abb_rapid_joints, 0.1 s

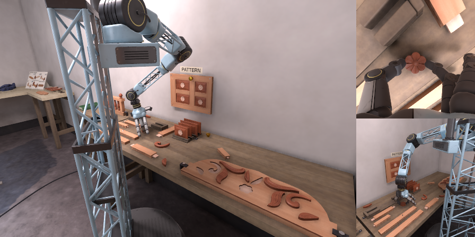R joints -47 102 48 100 64 -65 77, 111 521 12, 23 -4 -97, -11 -99 2, 47, tips 0 -37 176, 30 118 163, 0 34 178, -30 118 162. Torso joints 870. Camera 85 -830 584, 20 92 -35, 98 -22 -2
MoveAbsJ [-47.0,101.8,47.5,100.0,64.0,-65.2,77.1], vmax, fine, tool0;
g_MoveTo 47.2;
Set_thumb [0.0,-36.8,175.9];
Set_index [30.3,117.9,162.5];
Set_middle [0.0,33.7,178.0];
Set_ring [-30.3,118.4,162.3];
Set_torso [869.8];

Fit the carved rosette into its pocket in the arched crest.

MoveAbsJ [-46.2,99.2,48.8,103.2,65.6,-66.6,77.4], vmax, fine, tool0;
g_MoveTo 32.4;
Set_thumb [0.0,-33.5,175.2];
Set_index [30.3,111.7,166.9];
Set_middle [0.0,28.0,177.2];
Set_ring [-30.3,113.2,165.8];
